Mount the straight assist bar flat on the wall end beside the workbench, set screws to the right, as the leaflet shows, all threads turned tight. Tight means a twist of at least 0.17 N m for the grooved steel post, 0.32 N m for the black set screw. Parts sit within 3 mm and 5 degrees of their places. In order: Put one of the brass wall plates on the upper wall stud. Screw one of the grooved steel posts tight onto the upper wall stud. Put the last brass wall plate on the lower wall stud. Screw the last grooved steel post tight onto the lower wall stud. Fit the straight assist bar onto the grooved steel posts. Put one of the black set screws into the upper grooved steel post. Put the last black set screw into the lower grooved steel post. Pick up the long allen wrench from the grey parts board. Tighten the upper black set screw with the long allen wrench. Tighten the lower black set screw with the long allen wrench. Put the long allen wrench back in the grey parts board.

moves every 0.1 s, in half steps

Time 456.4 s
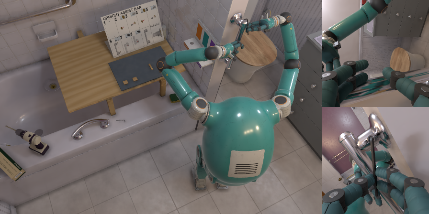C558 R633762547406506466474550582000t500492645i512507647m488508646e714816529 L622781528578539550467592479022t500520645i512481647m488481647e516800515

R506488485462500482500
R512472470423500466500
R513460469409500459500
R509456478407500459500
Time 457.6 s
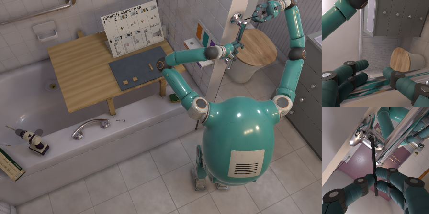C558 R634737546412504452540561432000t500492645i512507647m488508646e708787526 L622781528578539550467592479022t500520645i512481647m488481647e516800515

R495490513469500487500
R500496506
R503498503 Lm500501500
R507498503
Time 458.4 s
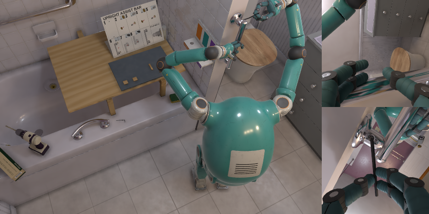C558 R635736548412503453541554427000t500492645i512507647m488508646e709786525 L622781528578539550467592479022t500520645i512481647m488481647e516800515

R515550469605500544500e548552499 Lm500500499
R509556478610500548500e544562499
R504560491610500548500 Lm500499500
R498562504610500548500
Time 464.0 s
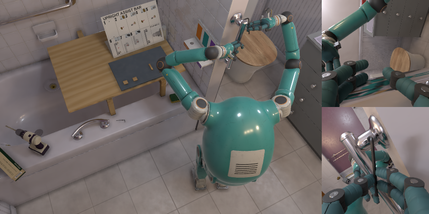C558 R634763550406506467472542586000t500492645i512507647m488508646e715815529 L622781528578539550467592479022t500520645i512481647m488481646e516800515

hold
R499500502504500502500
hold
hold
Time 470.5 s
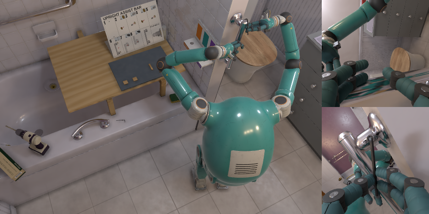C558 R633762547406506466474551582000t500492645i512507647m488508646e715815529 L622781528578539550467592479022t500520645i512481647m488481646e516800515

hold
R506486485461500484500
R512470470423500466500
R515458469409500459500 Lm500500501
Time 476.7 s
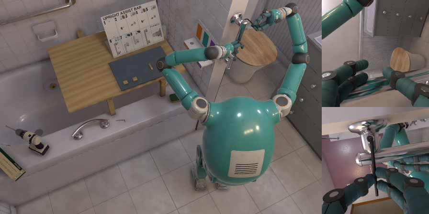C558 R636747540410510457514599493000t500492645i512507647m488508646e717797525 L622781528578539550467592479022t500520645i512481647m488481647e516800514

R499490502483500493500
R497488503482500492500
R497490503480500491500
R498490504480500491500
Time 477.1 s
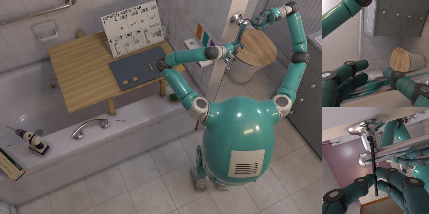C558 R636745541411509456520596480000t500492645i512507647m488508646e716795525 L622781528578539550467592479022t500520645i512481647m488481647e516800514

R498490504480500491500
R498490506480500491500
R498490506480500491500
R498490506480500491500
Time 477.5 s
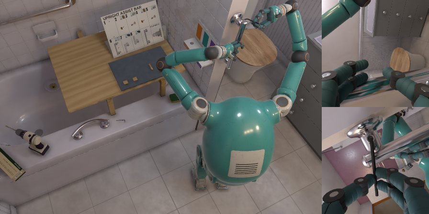C558 R635743541411508454526590466000t500492645i512507647m488508646e714792525 L622781528578539550467592479022t500520645i512481647m488481647e516800514

R498490506480500491500
R498490506480500491500
R497490507480500491500
R497490507480500491500e495482496
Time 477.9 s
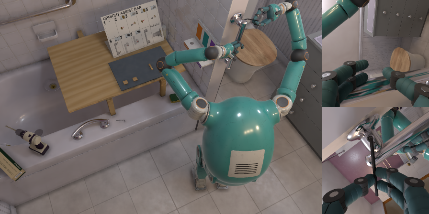C558 R635741543412507453531582452000t500492645i512507647m488508646e712790525 L622781528578539550467592479022t500520645i512481647m488481647e516800514

R497490507480500491500e492484499 Lm500500501
R497492507480500490500e489488500
R497492507480500491500e491492501
R496492509480500491500e492490499
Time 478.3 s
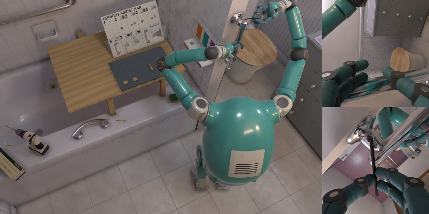C558 R634739544412506452537572441000t500492645i512507647m488508646e711787525 L622781528578539550467592479022t500520645i512481647m488481647e516800515

R496492509482500492500
R496492509482500492500 Lm500500499
R496492509480500491500
R496494509480500491500
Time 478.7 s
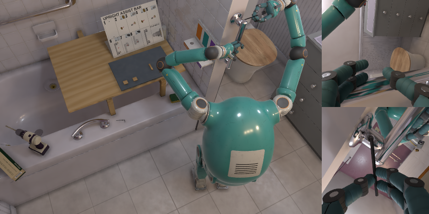C558 R634737545412504452540562432000t500492645i512507647m488508646e708785525 L622781528578539550467592479022t500520645i512481647m488481647e516800515

R496494509480500491500
R496492509480500491500
R497494507485500494500
hold
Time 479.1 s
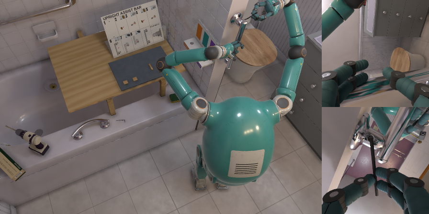C558 R633736547413503451544548424000t500492645i512507647m488508646e706784525 L622781528578539550467592479022t500520645i512481647m488481646e516800515

hold
R503500503
R507500505
R511500505
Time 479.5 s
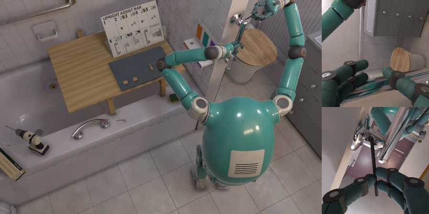C558 R633736548413503451544547423000t500492645i512507647m488508646e706784525 L622781528578539549467592479022t500520645i512481647m488481646e516800515

R516502504507500503500
R515518489546500519500
R514536471586500538500
R513550469606500547500
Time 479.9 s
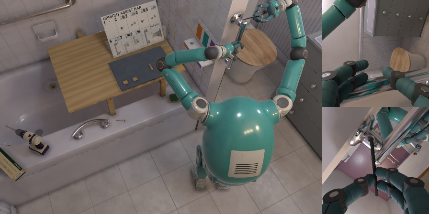C558 R637739545412506453535575444000t500492645i512507647m488508646e711788525 L622781528578539549467592479022t500520645i512481647m488481646e516800515

R511556479610500548500
R504560491610500548500
R499560502610500548500e528558501
R494558515611500546500e515560506
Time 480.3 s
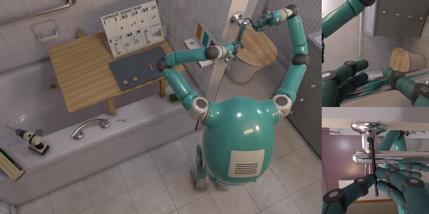C558 R638752542409510460502598520000t500492645i512507647m488508646e719801525 L622781528578539549467592479022t500520645i512481647m488481646e516800515

R489554526611500546500e497564512
R482548538610500548500e481566518 Lm500499501
R479536541602500545500e469554522
R487520527565500527500e480532511
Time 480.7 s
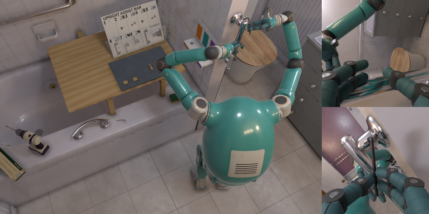C558 R635761549406507467474549583000t500492645i512507647m488508646e716814528 L622781528578539550467592479022t500520645i512481647m488482647e516800514

R495510511522500509500
R499500502504500502500
Lm500499500
hold
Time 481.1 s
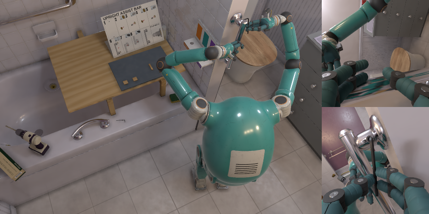C558 R634763550406506468473539588000t500492645i512507647m488508646e715816529 L622781528578539550467592479022t500520645i512481647m488481647e516800514

R496502498
R493502497
R492502499 Lm500499500
R492502499
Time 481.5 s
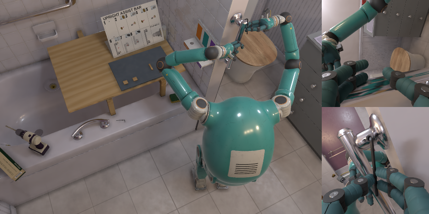C558 R633763550406506468473540588000t500492645i512507647m488508646e715816529 L622781528578539550467592479022t500520645i512481647m488481647e516800514

R494500498498500499500
R498498495494500498500
R500496494489500495500 Lm500499500
R500498496487500495500
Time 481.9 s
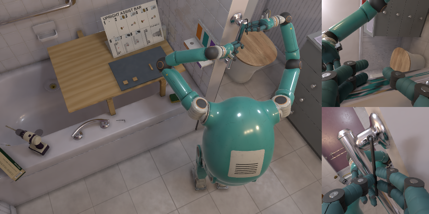C558 R633762548406506467474545585000t500492645i512507647m488508646e716815529 L622781528578539550467592479022t500520645i512481647m488481647e516800514

R500498496487500495500
R502496496489500495500
R501498498493500497500 Lm500499500
hold
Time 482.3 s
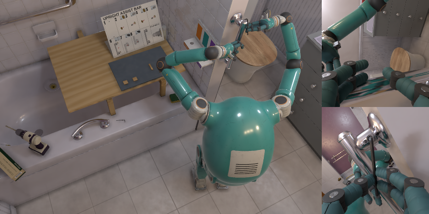C558 R633762547406507467475551582000t500492645i512507647m488508646e716814528 L622781528578539550467592479022t500520645i512481647m488481647e516800514

hold
R499500502
R499500502498500499500
R501498498492500494500
R502494494484500491500
R503494493480500491500
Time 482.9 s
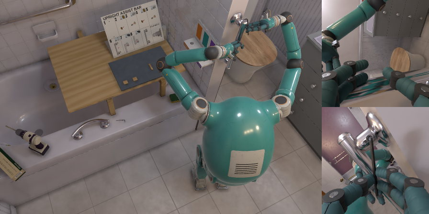C558 R633761547406508466477557579000t500492645i512507647m488508646e717813528 L622781528578539550467592479022t500520645i512481647m488481646e516800514

R501494492480500491500
R501494492480500491500
R503492493480500491500
R502492494480500491500
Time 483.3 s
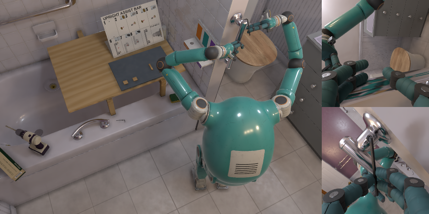C558 R634760545407508465481570569000t500492645i512507647m488508646e718811527 L622781528578539550467592479022t500520645i512481647m488481646e516800514

R502492494480498491500
R502492494480498491500
R500492496480500490500
R500492496480500490500
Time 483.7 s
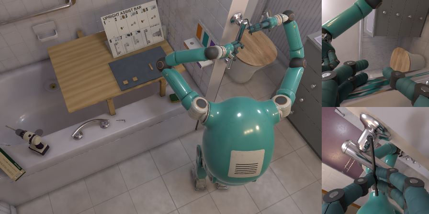C558 R635758543407509463485580558000t500492645i512507647m488508646e719809526 L622781528578539550467592479022t500520645i512481647m488481646e516800514

R502490496480500491500
R502490496482500492500
R500490496482500492500
R500490496480500491500
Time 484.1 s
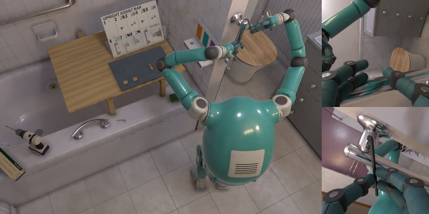C558 R635756542408510462491589545000t500492645i512507647m488508646e719806526 L622781528578539550467592479022t500520645i512481647m488481646e516800514

R501490498480500491500
R501490498480500491500
R499490497480500491500
R499490497480500490500
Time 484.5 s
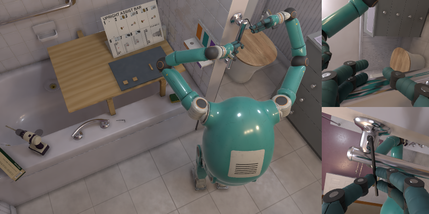C558 R636754541408510461496594533000t500492645i512507647m488508646e719804525 L622781528578539550467592479022t500520645i512481647m488481646e516800514

R501490498480500490500
R500490500480500491500
R500490500480500491500
R498488499480500491500
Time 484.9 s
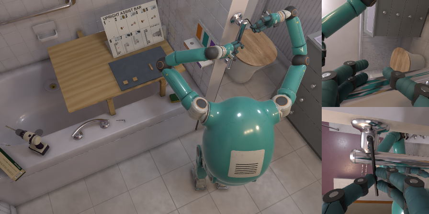C558 R636751541409510459503599516000t500492645i512507647m488508646e719801525 L622781528578539550467592479022t500520645i512481647m488481646e516800514

R498488499480500491500 Lm500499501
R499490502480500491500
R499490502482500492500
R499490502482500492500
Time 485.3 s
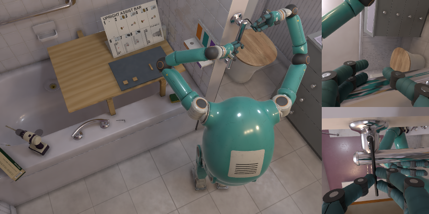C558 R636749540410510458509600503000t500492645i512507647m488508646e718798525 L622781528578539550467592479022t500520645i512481647m488481647e516800514

R497488501480500491500
R497488501480500491500
R498490504480500491500e496482498
R498490504480500491500e496482498 Lm500499500
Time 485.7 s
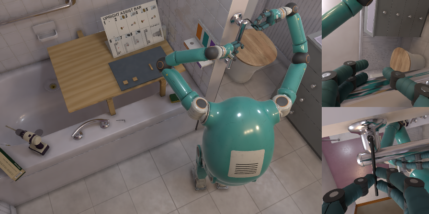C558 R636747540410509457515598489000t500492645i512507647m488508646e717795524 L622781528578539550467592479022t500520645i512481647m488481647e516800514

R498490504480500491500e493486501
R496490505480498491500e491486501
R498490506480500491500e490486502
R498490506480500491500e490488502
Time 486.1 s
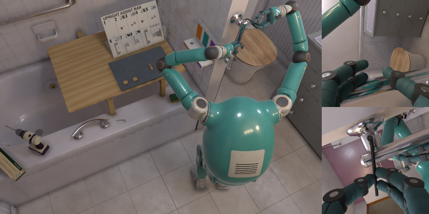C558 R636744541411508455523593472000t500492645i512507647m488508646e716793524 L622781528578539550467592479022t500520645i512481647m488481647e516800514

R496490505480500491500 Lm500500499
R496490505480500491500
R497490507482500492500
R495490507482500492500 Lm500499500
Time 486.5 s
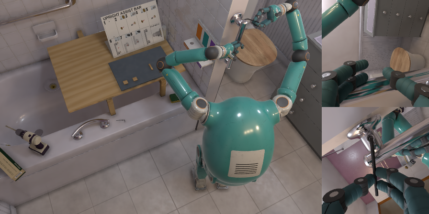C558 R635742542412507454528587459000t500492645i512507647m488508646e714790524 L622781528578539550467592479022t500520645i512481647m488481646e516800515

R495490507480500491500
R495492507480500490500
R497492507480500491500 Lm500499501
R496492509480500491500
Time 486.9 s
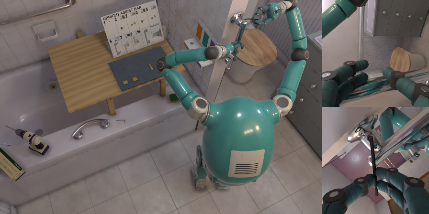C558 R635740543412506453534577446000t500492645i512507647m488508646e712788525 L622781528578539550467592479022t500520645i512481647m488481646e516800515

R496492509480500491500
R494492508480500491500
R494492508480500491500
R494492508480500491500
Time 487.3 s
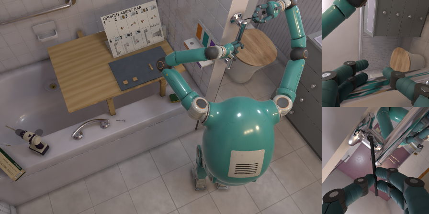C558 R634738545412505452538567437000t500492645i512507647m488508646e710786525 L622781528578539550467592479022t500520645i512481647m488481647e516800515

R496492509480500491500
R495494511482500492500
R495494511482500492500
R496494509480500491500
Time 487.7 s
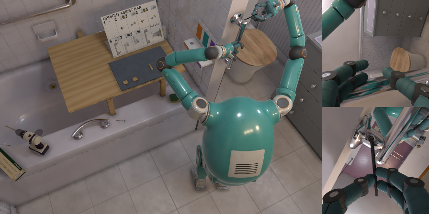C558 R633736546413503452542555428000t500492645i512507647m488508646e707785525 L622781528578539550467592479022t500520645i512481647m488481647e516800515

R497496507487500495500
hold
hold
R503500503
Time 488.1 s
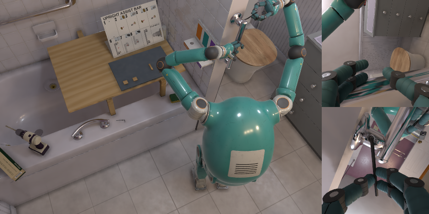C558 R633736547413503451544548424000t500492645i512507647m488508646e706784525 L622781528578539550467592479022t500520645i512481647m488481647e516800515

R507500505
R510500506
R514502504507500503500
R516518487544500519500
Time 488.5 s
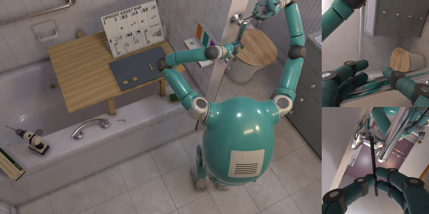C558 R635736548413503451543550425000t500492645i512507647m488508646e706784525 L622781528578539550467592479022t500520645i512481647m488481647e516800515

R516536472586500538500
R515548469606500547500e555548493
R509556478610500548500
R502560490611500546500
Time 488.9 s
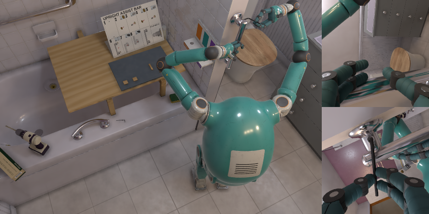C558 R638745542411508456519596480000t500492645i512507647m488508646e717794524 L622781528578539550467592479022t500520645i512481647m488481647e516800515

R498562504611500546500
R494558515610500548500
R489554526610500548500 Lm500500499
R483546536610500548500e484558517
